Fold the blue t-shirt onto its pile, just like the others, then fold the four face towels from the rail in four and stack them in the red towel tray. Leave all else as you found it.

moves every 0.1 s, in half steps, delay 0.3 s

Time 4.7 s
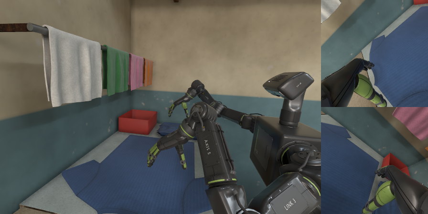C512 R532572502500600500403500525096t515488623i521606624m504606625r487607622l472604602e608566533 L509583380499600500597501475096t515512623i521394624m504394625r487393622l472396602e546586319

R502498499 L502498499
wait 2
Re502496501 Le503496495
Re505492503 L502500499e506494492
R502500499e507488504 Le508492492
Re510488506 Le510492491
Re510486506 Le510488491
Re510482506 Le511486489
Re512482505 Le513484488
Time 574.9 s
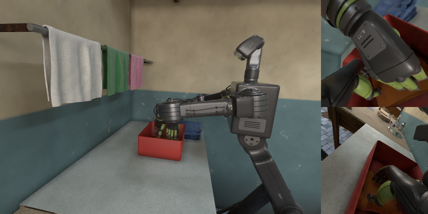C512 R531610501512599502464507407040t515519624i521574625m504574625r488575621l473577610e588556572 L503609507484598488486486402040t515481624i521426626m504425626r488425622l472423609e515544416

R504510501 L502512501500498500500
R503508503 L503510503
R503506505 L503506505
R504502507 L504502507
R505500511 L505498509
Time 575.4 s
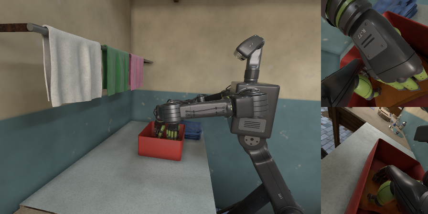C512 R531613501512599503464507407040t515519624i521574625m504574625r488575621l473577610e589558571 L503613508484598488487486402040t515481624i521426626m504425626r488425622l472423609e516546418

R504498514 L506498513
R504498515 L506498515
R507498517 L506498515
R506498515 L506498513
R504498514 L506498513
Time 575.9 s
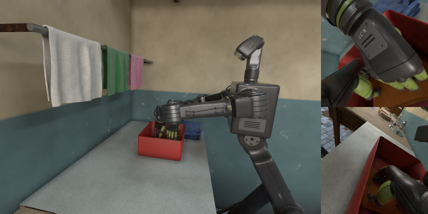C512 R532614505512599503464507407040t515519624i521574625m504574625r488575621l473577610e591557573 L504613511484598488487486402040t515481624i521426626m504425626r488425622l472423609e516547421

R504498514 L504498514
R506498513 L503498512
R505498511 L505498511
R505498509 L505496509i501499499
R502498508 L504496507
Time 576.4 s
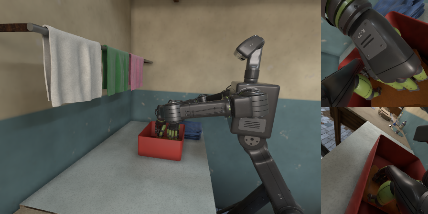C512 R533614509512599503464507407040t515519624i521574625m504574625r488575621l473577610e594557575 L505614515484598488487486402040t515481624i521426626m504425626r488425622l472423609e518547425

R502498506 L503498503
Li500498500
Li500498501
L501498498
Li499499501
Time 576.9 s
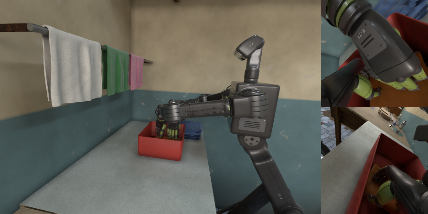C512 R533614512512599503464507407040t515519624i521574625m504574625r488575621l473577610e595557575 L505614518484598488487486402040t515481624i522426624m504425626r488425622l472423609e518547427

R501496498 L501496498
R501488498 L501488498e499490504
R501478498 L501478498
R501466498 L501466498i501500500
R503456497 L503456497499502498500i500501500
R503448495 L501446498
R500446494 L500444494
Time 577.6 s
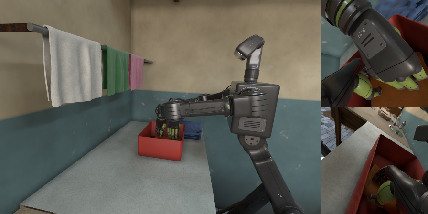C512 R533611512512599503464507407040t515519624i521574625m504574625r488575621l473577610e595555576 L505611518484598488487486402041t515481624i521425626m504425626r488425622l472423609e518544427

R500444492e491472505 L499444488
R499442490 L497444482
R499446488 L494446479e493470483
R498448484 L495448474e493466481
R500452485499504502500 L494452471504498499500
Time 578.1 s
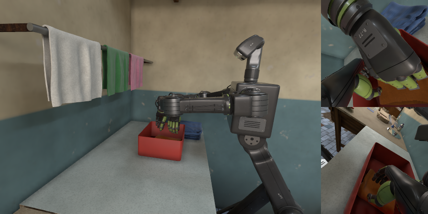C512 R533597511512599503464507407040t515519624i521574625m504574625r488575621l473577610e594548577 L505597517485598488486486402041t515481624i521426626m504425626r488425622l472423609e516537424

R504454484497506503500 L491456467510494499500
R507456481494506502500 L488458464512494499500
R509458479494508502500 L487460458510494499500
R511464478494508502500 L485466459510494499500
R511470480497506503500 L485472460510496497500
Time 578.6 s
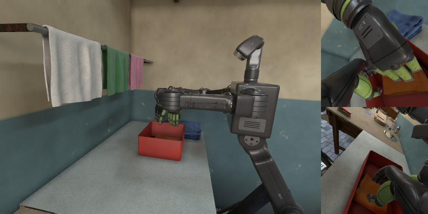C512 R533584508511599501462505408040t515519624i521574625m504574625r488575621l473577610e592544577 L503584510485599493489491401041t515481624i521426626m504425626r488425622l472423609e514531414

R510478483497504503500 L489478468508498498500
R507484488 L491486475504498499500
R504492493 L496492486502498499500
hold
hold
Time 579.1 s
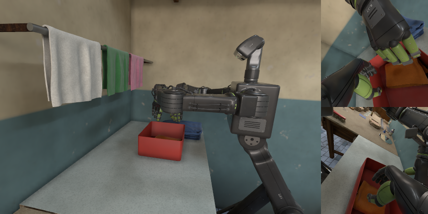C512 R536577503509600496456500410040t515519624i521574625m504574625r488575621l473577610e593542578 L499576500486599500492499400041t515481624i521426626m504425626r488425622l472423609e513531402

R500504492498502499500t500494500i500506500m500506500r500506500l500506500 L501498496
R497510480495502497500t500492500i500508500m500508500r500508500l500508500 L500498492500498500500
R492520471493502498500i500507500 L497498490499496498500
R489526466491502498500 L494498487499496498500
R488532464489502499500 L492498486499496498500
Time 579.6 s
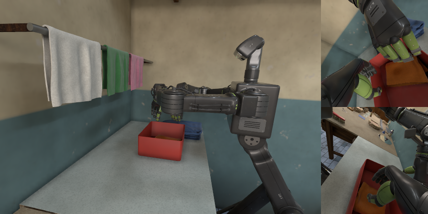C512 R535577501510599495456500410046t515516624i521577625m504578625r488578621l473580610e592543577 L498576499487599501493500400041t515481624i521426626m504425626r488425622l472423609e513531400

R488536464487502499500 L494498485500496500500
R491540467487502497500e490526486 L494498485502494499500
R494542471489502497500 L494498485501494498500
R494542479489504497500 L494498485499494498500
R498544486487504497500 L494498487499494498500
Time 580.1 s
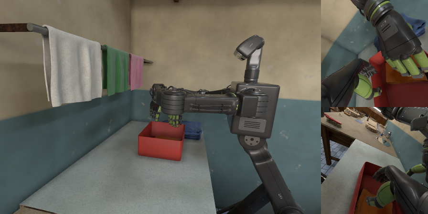C512 R532586492512598485454492411056t515511624i521582625m504582625r488583621l473584610e588550574 L496576496488599500497500400041t515481624i521426626m504425626r488425622l472423609e513531398

R500544494 L494500487499496498500
R503546497496500499500 L494502487499496498500
R506548498 L492504486499494498500
R506550498 L492508486500492500500
R505552497 L494508487500492500500
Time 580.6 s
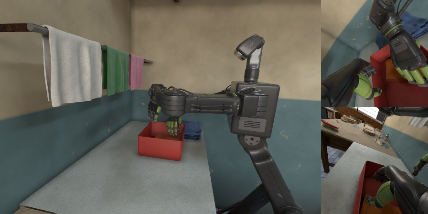C512 R531598488514596475452485414056t515511624i521582625m504582625r488583621l473584610e590558572 L494576492490600500502500400041t515481624i521426626m504425626r488425622l472423609e514531395

R505552497 L498506492499494498500
R504546499 L499502496
R502540501
R502530499e501508498
R502522499 Le500494500
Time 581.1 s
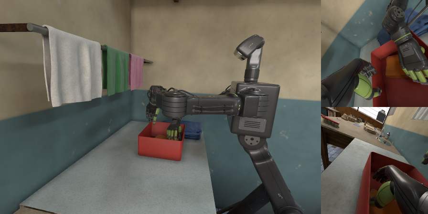C512 R532612487515596475452484414056t515511624i521582625m504582625r488583621l473584610e592565569 L492579490492600499509499400041t515481624i521426626m504425626r488425622l472423609e514532393

R502510499
hold
hold
hold
R502498501t500513500i500488500m500488500r500488500l500489500
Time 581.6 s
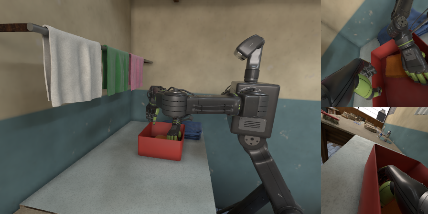C512 R532619487514596475452484414056t515511624i521582625m504582625r488583621l473584610e592567569 L492579490492600499509499400041t515481624i521426626m504425626r488425622l472423609e514531393

R503498503
R505500505t500512500i500488500m500488500r500488500l500490499
R505500505t500511500i500492500m500489500r500489500l500490500
R505498505m500495500r500495500l500496500
R505498505501500502500t500504500i500495500m500495500r500495500l500495500
R505500505t500505498i500495499m500498499r500494500l500493500
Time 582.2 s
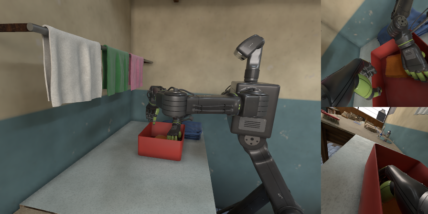C512 R533619488514596475452484414027t515526625i521568626m504567625r488568622l473571609e593567569 L492579490492600499509499400041t515481624i521426626m504425626r488425622l472423609e514531393

R505500503t501517494i500489497m500494498r500493500l500492500
R503498503t502524491i500487496m500492498l500494500
R503498505t502516494i500492497m500495498r500497500
R506500507t499487504i500507502m500503501r500504500l500504500
R505500505t499485505l500505500
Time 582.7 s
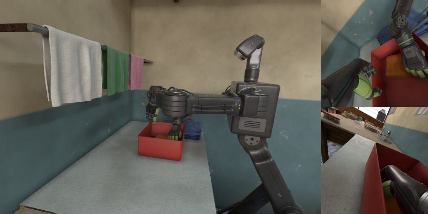C512 R533619490514596475452484414000t516544620i521555623m504559624r488559622l473560609e594567570 L492579490492600499508499400041t515481624i521426626m504425626r488425622l472423609e514531393

hold
Rm500502501
Rt500498501
hold
Rt500492500i500507500m500507500r500507500l500507500
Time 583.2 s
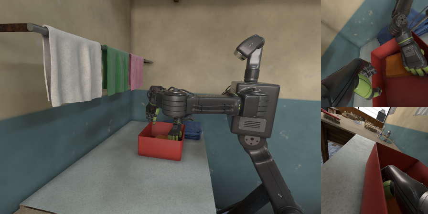C512 R534620491514596475452484414015t515532624i521562625m504562625r487563622l473565609e595566571 L492579490492600499509499400041t515481624i521426626m504425626r488425622l472423609e514531393

R501496498t500493500
R501494496
R498494494
R498496494
R499496496
R499494496
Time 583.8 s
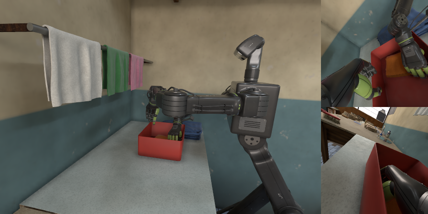C512 R534619490514596475452484414029t515525624i521569625m504569625r487569622l473571609e595566570 L492579490492600499509499400041t515481624i521426626m504425626r488425622l472423609e514531393

hold
hold
Rt500499500i500501500m500501500r500501500l500501500 Lt500501500i500499500m500499500r500499500l500499500
R501488498t500487500i500513500m500513500r500512500l500513500 Lt500510500i500490500m500490500r500490500l501493500
R501478498t500485500i500515500m500515500r500515500l500515500
R499466498
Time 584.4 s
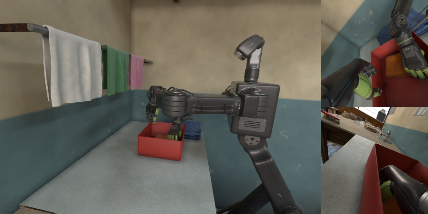C512 R533618490514596475452484414029t515525624i521569625m504569625r487570622l473571609e594566570 L492579490492600499508499400041t515481624i521426626m504425626r488425622l472423609e514531393

R499456498 Ll500497500
R499448498500502500500 L501498498502498499500l499497500
R500442500 L503496497504496499500
R501440504501504502500 L503494495504492499500
R502440508501508504500 L505492495504490499500
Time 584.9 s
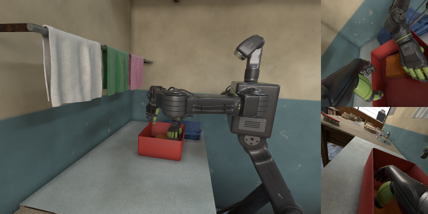C512 R533610489514596475452484414059t515510624i521584625m504584625r487584622l473587609e593562572 L492579490492600499509500400060t515491624i521416626m504415626r488415622l473415609e514531393

R504442514502508501500 L504490493506490498500
R505444517502506501500e509466518 L504490493506490498500
R506446521501508504500 L504490493503490497500
R506450521501510504500 L504490493503490497500
R509452525501514504500 L506490492506492498500
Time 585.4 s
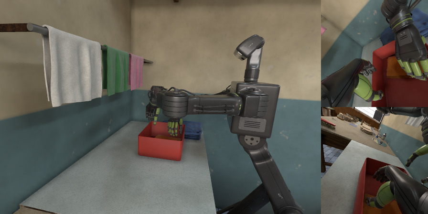C512 R533595492511596476447485416060t515510624i521584625m504584625r487585622l473587609e595555576 L493577489493600503517504401060t515491624i521416626m504415626r488415622l472413609e515531389

R510454530500516506500 L506490492506492498500
R512456536500518506500 L506492490505492497500
R512458538500518506500 L508492490505494497500
R512464538500516506500 L508492490503494497500
R512470536501514504500 L506492490504494499500
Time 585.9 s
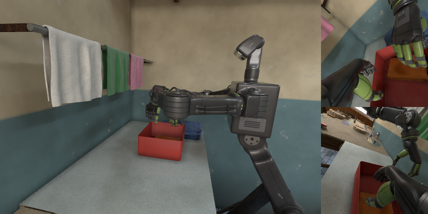C512 R534582500503597475438482423060t515510624i521584625m504584625r487585622l473587609e604548581 L494575487495600507525508404060t515491624i521416626m504415626r488415622l472413609e515531385

R510478530501512504500 L504494493504494499500
R508484521501508504500 L503496495
R505490509
R502496501
L501498498
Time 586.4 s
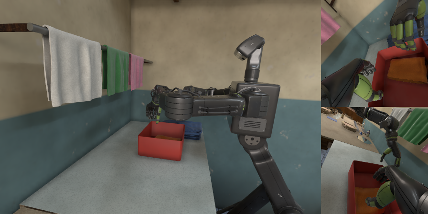C512 R536574510494597476429479433060t515510624i521584625m504584625r487585622l473587609e614543585 L495574485497599510531511405060t515491624i521416626m504415626r488415622l472413609e516531382

hold
L503496497
R503490497e498490501 L501490498e500490500
R501482498e498482501 L501482498e501482502
R502482499e500484500 L501482498e498484501
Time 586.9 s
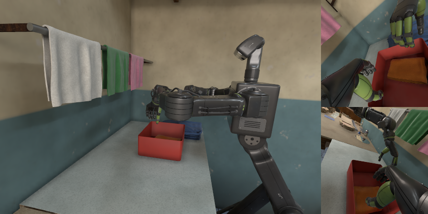C512 R536574510494597476429479433060t515510624i521584625m504584625r487585622l473587609e615543585 L495574485497599510531511405060t515491624i521416626m504415626r488415622l472413609e516531382

Re500492500
R501498498
hold
hold
R502496499
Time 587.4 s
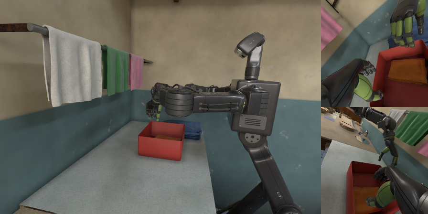C512 R537571510494597476429479433060t515510624i521584625m504584625r487585622l473587609e615540585 L495571485497599510531511405060t515491624i521416626m504415626r488415622l472413609e516528382

R497492503499504502500 L501492498504496501500
R489488507496506507500 L501486496509492504500
R485482512495510512500 L502482493512490507500
R479478516493514514500 L504478493515488508500
R474474519492516517500 L502474491519484509500
R471472522491516519500 L502472491522482511500
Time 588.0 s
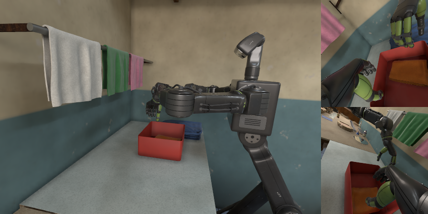C512 R535569512490596474427475436060t515510624i521584625m504584625r487585622l473587609e616540586 L495569485494599514534515407060t515491624i521416626m504415626r488415622l472413609e517528379

R469470523491516519500 L501472489522482511500
R469472523491518519500 L499472490522482513500
R469472523491518519500 L500472492522482513500
R469472523491518519500 L502472491522482511500
R469472523493518519500 L502472491522482511500
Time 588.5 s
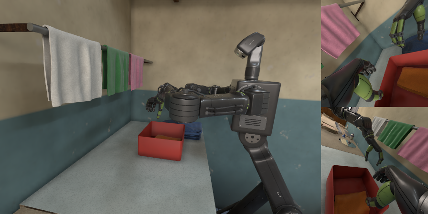C512 R526562518471590469424458450060t515510624i521584625m504584625r487585622l473587609e621540586 L494562483481593530545536418060t515491624i521416626m504415626r488415622l472413609e520532372

R471472522493518519500 L502474491522482511500
R470472520491516519500 L502474493522484511500
R470472520491516519500 L502472491522484513500
R468472521491518519500 L502472491522482513500
R468472521491518519500 L502474491522482511500
